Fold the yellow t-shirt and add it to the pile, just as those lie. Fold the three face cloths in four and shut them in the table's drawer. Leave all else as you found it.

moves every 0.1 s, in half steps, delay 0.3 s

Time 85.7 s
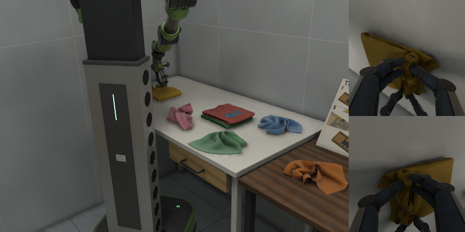C523 R472666774525590464555456429016t500483645i512516646m488516646e487577703 L449666757550584479450548572016t500517645i512484646m488484646e403617673

hold
Lt500502500i500498500
Ri500501500
Rt500496500i500503500m500503500 Lt500504500i500497500m500497500
Lm500497500
hold
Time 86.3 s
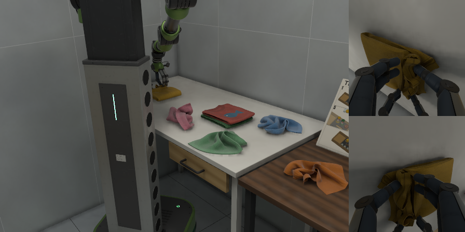C523 R472666774525590464555457429025t500479646i512521647m488521647e487577703 L449666757550584479450548572026t500522646i512479647m488479646e403617673

Lt500501500
hold
R501498497503500503500 L501498497503500503500
R501498497507500506500m500501500 L501498497507500506500
R501500497509500507500 L499500498510500509500
R499500498512500510500 L500498500513502512500
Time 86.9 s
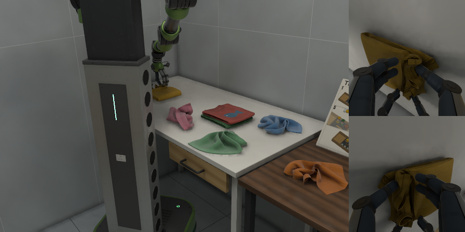C523 R472666774525590464555457429031t500475646i512524647m488524647e487577703 L449666757550584479450548572032t500525646i512476647m488476646e403617673

R496498501515500511500 L499498503514502514500
R494498507516500513500t500499500i500501500 L496498506516502515500t500501500i500499500m500499500
R491498510516500515500 L493500509517500517500
R487498516514500514500 L491500510517500517500
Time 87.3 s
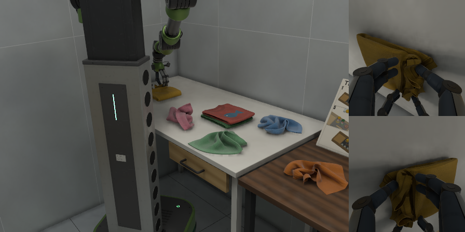C523 R471666775521593469557463427032t500475646i512524647m488524647e489584698 L449666757546587484448541575032t500525646i512476647m488476646e403617671

R482494522513500512500 L488498513517502517500
R482486522509500507500 L487492516513502512500
R487478516 L482482522
R492466507 L486470518
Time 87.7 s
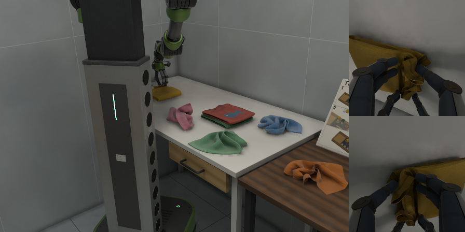C523 R469666777512597478559475424033t500474646i512524647m488524647e491590693 L447666759537593493445528579034t500526646i512475647m488476647e403617670

R497456503 L492456512
R500448500 L499448503
R501446497 L501442497
R500448496 L501444497
